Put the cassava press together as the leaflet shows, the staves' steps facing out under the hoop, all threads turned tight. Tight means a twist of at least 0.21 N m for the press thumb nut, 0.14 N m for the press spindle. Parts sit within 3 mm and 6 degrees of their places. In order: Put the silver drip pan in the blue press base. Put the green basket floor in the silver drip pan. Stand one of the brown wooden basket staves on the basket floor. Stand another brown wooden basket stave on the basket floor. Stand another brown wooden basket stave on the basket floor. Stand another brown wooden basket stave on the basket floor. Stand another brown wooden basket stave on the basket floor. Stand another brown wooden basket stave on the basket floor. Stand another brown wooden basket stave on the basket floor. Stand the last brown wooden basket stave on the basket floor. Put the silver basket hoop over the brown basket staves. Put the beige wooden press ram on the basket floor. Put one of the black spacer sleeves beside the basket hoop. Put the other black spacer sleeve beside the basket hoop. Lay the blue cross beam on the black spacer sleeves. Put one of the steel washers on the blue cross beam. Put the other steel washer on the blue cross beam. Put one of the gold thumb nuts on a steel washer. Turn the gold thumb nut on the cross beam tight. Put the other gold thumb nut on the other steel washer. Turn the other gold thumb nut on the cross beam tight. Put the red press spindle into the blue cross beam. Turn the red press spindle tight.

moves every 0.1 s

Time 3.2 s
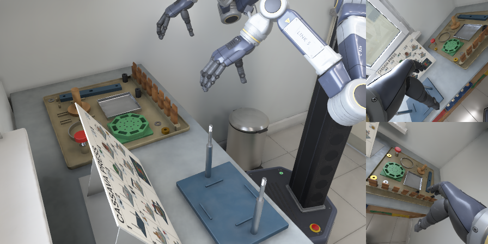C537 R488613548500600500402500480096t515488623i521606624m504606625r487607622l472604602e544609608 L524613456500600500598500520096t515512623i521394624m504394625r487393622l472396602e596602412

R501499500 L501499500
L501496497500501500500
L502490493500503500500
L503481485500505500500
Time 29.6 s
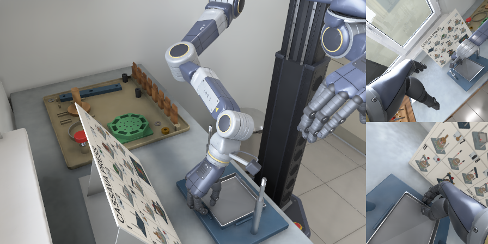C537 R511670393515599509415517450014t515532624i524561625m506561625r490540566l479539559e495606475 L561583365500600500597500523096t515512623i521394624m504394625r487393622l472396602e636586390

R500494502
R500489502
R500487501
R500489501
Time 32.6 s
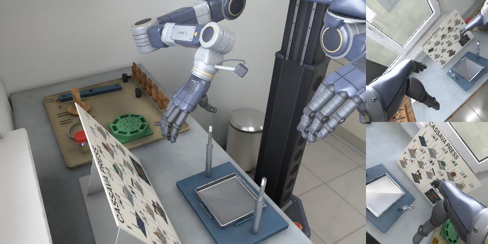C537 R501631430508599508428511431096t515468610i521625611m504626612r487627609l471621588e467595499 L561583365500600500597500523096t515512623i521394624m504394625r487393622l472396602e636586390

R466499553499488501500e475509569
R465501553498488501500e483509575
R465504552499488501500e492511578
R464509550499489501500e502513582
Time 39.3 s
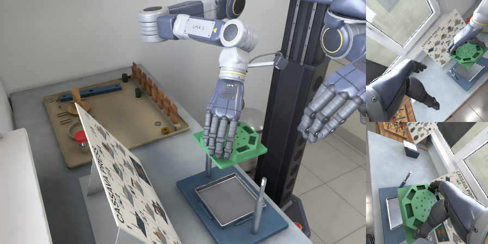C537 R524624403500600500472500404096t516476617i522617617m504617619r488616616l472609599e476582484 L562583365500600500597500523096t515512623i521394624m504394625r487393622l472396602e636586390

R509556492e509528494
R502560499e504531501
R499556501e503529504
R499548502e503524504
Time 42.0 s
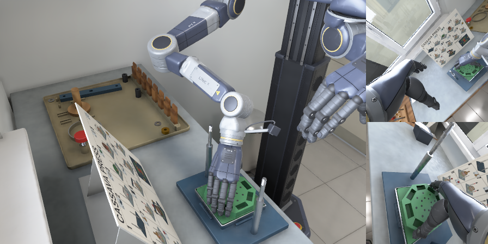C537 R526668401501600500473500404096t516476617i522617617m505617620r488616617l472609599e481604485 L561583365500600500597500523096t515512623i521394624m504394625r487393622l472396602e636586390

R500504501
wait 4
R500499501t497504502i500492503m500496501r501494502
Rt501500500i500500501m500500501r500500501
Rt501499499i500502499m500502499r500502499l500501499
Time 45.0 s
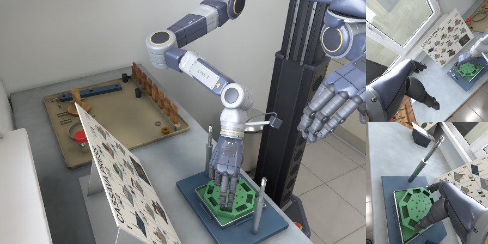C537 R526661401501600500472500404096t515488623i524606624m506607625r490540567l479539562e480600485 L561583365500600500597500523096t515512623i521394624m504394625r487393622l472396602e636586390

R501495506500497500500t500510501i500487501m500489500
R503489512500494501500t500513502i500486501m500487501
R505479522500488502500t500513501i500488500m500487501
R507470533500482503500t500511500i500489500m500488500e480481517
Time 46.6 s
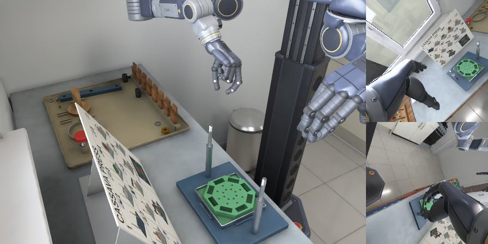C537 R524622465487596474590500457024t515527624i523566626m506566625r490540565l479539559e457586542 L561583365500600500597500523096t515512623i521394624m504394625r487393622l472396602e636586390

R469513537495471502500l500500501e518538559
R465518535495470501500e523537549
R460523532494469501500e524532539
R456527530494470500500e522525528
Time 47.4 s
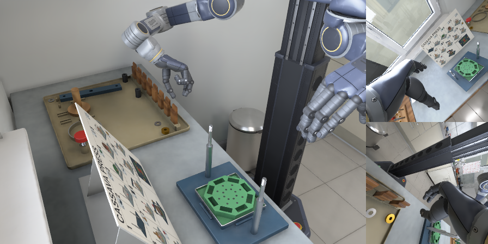C537 R489644490518589458592500540025t515526624i524567625m506566626r490540566l479539560e472607571 L561583365500600500597500523096t515512623i521394624m504394625r487393622l472396602e636586390

R478523513498486499500e494490497
R491520506e498498497
R498514502
hold
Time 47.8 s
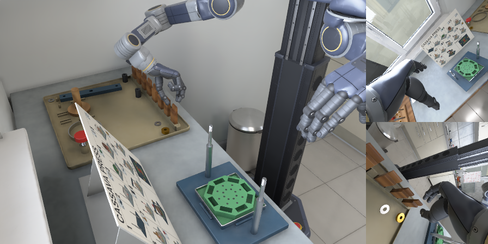C537 R485651492523588458588500548025t515526624i524567625m506566626r490540566l479539560e471606570 L561583366500600500597500523096t515512623i521394624m504394625r487393622l472396602e636586390

R500501501500500501500
hold
R501499501
hold
hold
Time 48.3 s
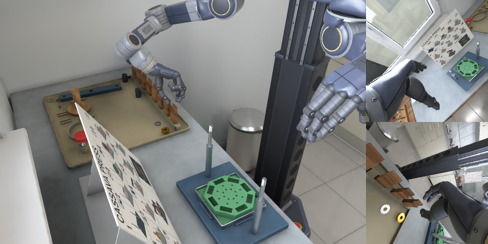C537 R486651492522588458588501548025t515526624i524567625m506566626r490540566l479539560e471606570 L561583366500600500597500523096t515512623i521394624m504394625r487393622l472396602e636586390

R501506500
R502512500501500500500
R502517501
R502520501t500503500i500497500m500495500
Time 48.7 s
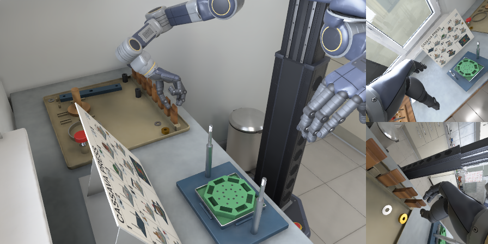C537 R486656492523588459588500548025t515526624i524567625m506566626r490540566l479539560e472608570 L561583365500600500597500523096t515512623i521394624m504394625r487393622l472396602e636586390

R501519501t500504500i500496500e501505498
R501514501t500504500i500496500m500494499
R500507501t500504500i500496500m500494499
Ri500496500m500495500
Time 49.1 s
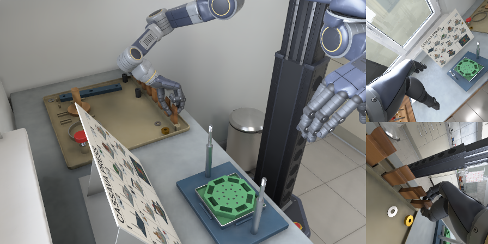C537 R486662492522588459588500548015t515531624i524562625m506560625r490540566l479539560e472610569 L561583366500600500597500523096t515512623i521394624m504394625r487393622l472396602e636586390

Rt500503500i500495500m500496500
Rt500499500i500495500m500501500
Ri500495500
Rt500503499i500499499m500498499
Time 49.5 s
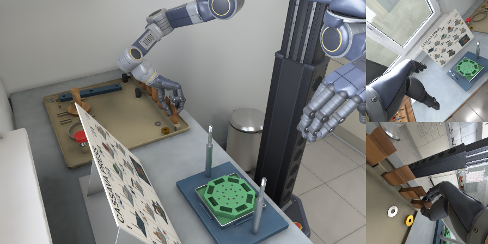C537 R486662492522588459588500548013t515530624i524558626m506559625r490540566l479539560e472610569 L561583366500600500597500523096t515512623i521394624m504394625r487393622l472396602e636586390

Rt500510498i499497498m500494498r500500498l500500498
Rt501515496i499494497m500492497r500500497
Rt501516495i498492497m499492497r500500497l501500497
Rr500500497l501501497
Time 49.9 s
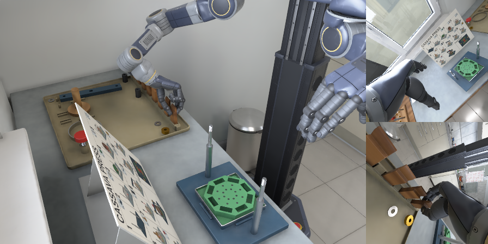C537 R486662492522588459588500548010t515533624i524557625m507557625r490540564l478539558e472610569 L561583365500600500597500523096t515512623i521394624m504394625r487393622l472396602e636586390

R501496501r500500497
R501488501r500500497l500500498
R504480498500502500500r500500497l500500498
R510475492500506500500
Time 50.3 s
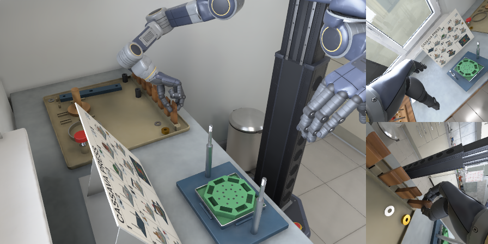C537 R487657492522588459588500547009t515533624i523557625m506557625r490540560l479540555e472609570 L561583366500600500597500523096t515512623i521394624m504394625r487393622l472396602e636586390

R521476482500513500500i499493498r500501497l500501498e499498500
R532480472500520500500e501503499
R538483465500525500500e501508495
R540485460499527500500m500492496r500501499l500501498e499509490
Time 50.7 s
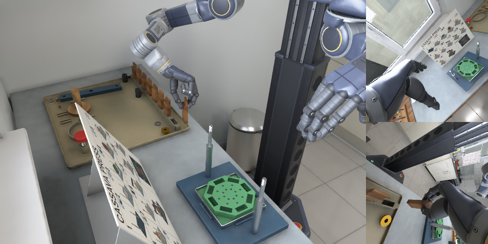C537 R499648480509589455598500521009t515533624i523558625m506557625r490541558l478541553e472609569 L561583366500600500597500523096t515512623i521394624m504394625r487393622l472396602e636586390

R538488458499528500500e494507482
R535491456499528500500e489504473
R531494454499529499500r499501499e486502463
R527496452499529499500e486503453
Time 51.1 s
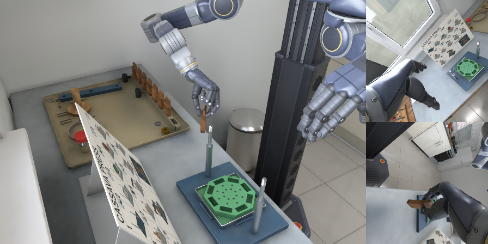C537 R513644461489589456598501478009t515533624i523558625m506557625r490542557l478542551e467611557 L561583365500600500597500523096t515512623i521394624m504394625r487393622l472396602e636586390

R525498452499528500500e490507442
R525498451498528500500e499513434
R524498449498528501500
R523499449498528501500
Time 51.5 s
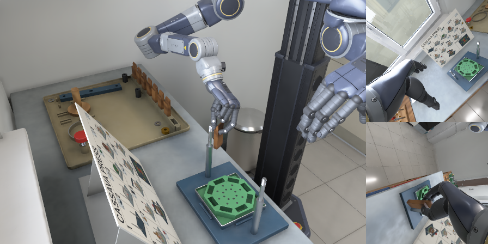C537 R523644439472589464580501440009t515533624i523558625m506557625r489542556l478542551e466615528 L561583365500600500597500523096t515512623i521394624m504394625r487393622l472396602e636586390

R514499450498527500500
R501499451499524500500
R490501457499519501500
R485504467499514501500
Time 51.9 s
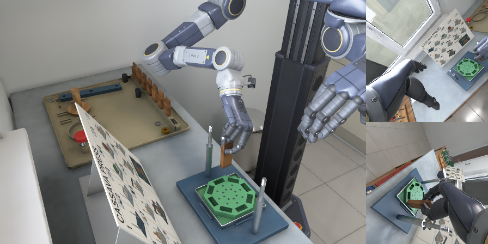C537 R525644418461589476554501416009t515533624i523558625m506557625r489542556l478542551e475618504 L562583365500600500597500523096t515512623i521394624m504394625r487393622l472396602e636586390

R487508480499508501500
R493512492499503501500e502502499
R498512499
hold
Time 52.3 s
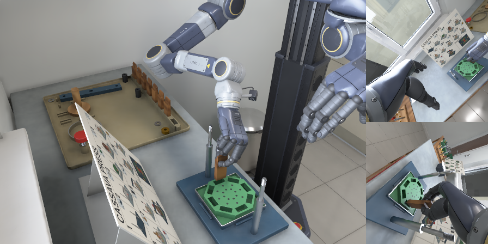C537 R521648412459589478548501412009t515533624i523558625m506557625r489542556l478542551e477618502 L561583365500600500597500523096t515512623i521394624m504394625r487393622l472396602e636586390

R500501501
hold
hold
hold
R499501501500499500500
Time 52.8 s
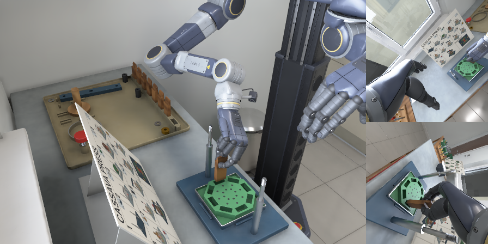C537 R521649412459588478548500412009t515533624i523558625m506557625r489542556l478542551e477619502 L561583365500600500597500523096t515512623i521394624m504394625r487393622l472396602e636586390

R499503500500498500500
R499505500
R499506501501499501500
R500507501
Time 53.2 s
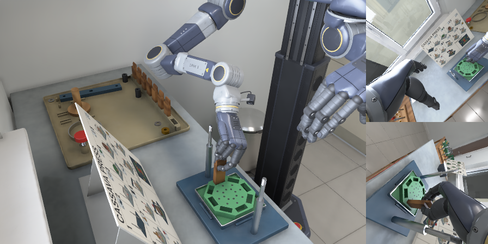C537 R520651412459588478550502413009t515533624i523558625m506557625r489542556l478542551e477619502 L561583365500600500597500523096t515512623i521394624m504394625r487393622l472396602e636586390

R501507501
R500508502
R500509502t500514496i499494498m499491496r500501499
hold
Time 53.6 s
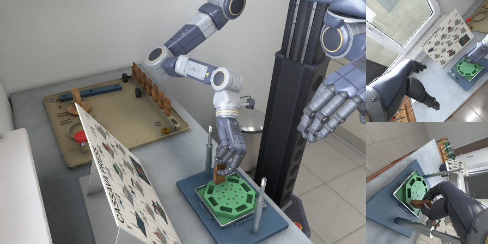C537 R521655412459588478550502414009t515533624i523558625m506557625r490542556l478542551e478621503 L561583365500600500597500523096t515512623i521394624m504394625r487393622l472396602e636586390

R500501501
hold
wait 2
R500500501t500507498i500497499m500495498
Rt500500499i500499500m500499500
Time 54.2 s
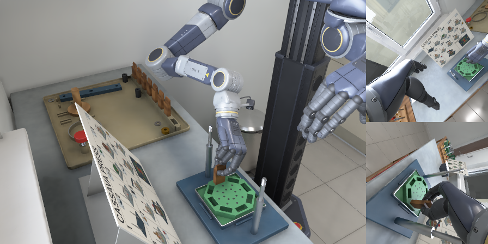C537 R521655412459588478550502414009t515533624i523558625m506557625r490543556l478542551e478621503 L561583365500600500597500523096t515512623i521394624m504394625r487393622l472396602e636586390

Rt500499500i500502500m500501500
Rt500498500i500503500m500503500
Rt500497500i500504500m500504500
R500499502t500496500i500506500m500507500r500499502l500499501
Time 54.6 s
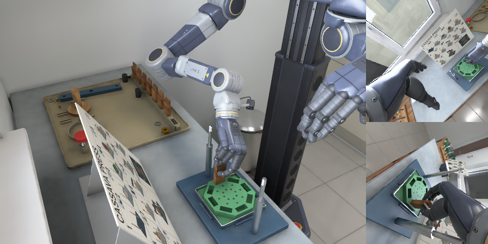C537 R521655412459588478550502413015t515530624i523561625m506560625r490543556l478542551e478621503 L561583365500600500597500523096t515512623i521394624m504394625r487393622l472396602e636586390

R500491502t500498500r501497503l501497503
R501482503r500498506l501498505
R505474510500497500500t500501500r500499504
R509470521500494499500t500499500i500502500m501502500l500500502e489487503
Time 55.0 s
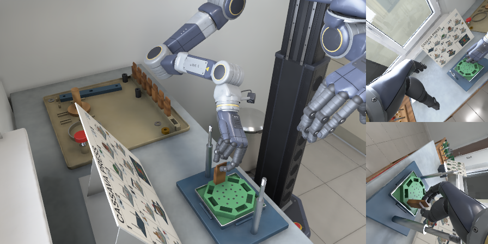C537 R522649413459588477552502414022t515528624i523565625m506565625r490540561l479539555e476619503 L561583365500600500597500523096t515512623i521394624m504394625r487393622l472396602e636586390

R511472536500488498500r500500502l500501503
R510480551502482498500r500500502
R497489559503478498500r500500502
R483495560503474497500r500500502l500500501
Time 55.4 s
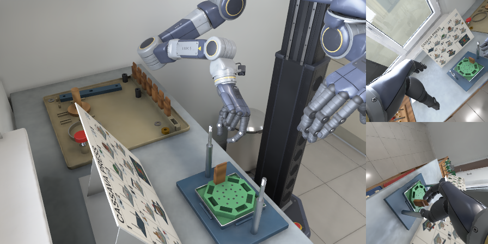C537 R524640433468590470571502430025t515527624i523567625m507567625r490540563l478540558e469616517 L562583365500600500597500523096t515512623i521394624m504394625r487393622l472396602e636586390

R476499560504473497500r500500502
R473500559504473497500r500500502
R473500558504472497500l501499501
R473500557504472498500
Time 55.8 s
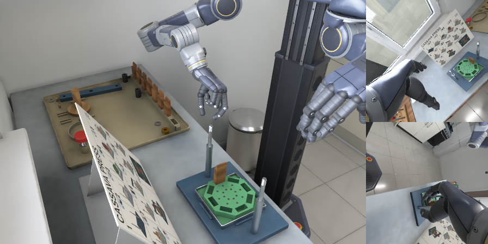C537 R513639458485592464594501465025t515527624i523567625m507567625r490540566l478540559e467614550 L561583366500600500597500523096t515512623i521394624m504394625r487393622l472396602e636586390

R470501555505472499500
R467503554505473499500e509490534
R463506552505473499500e506487526
R461508550505473500500e502486518
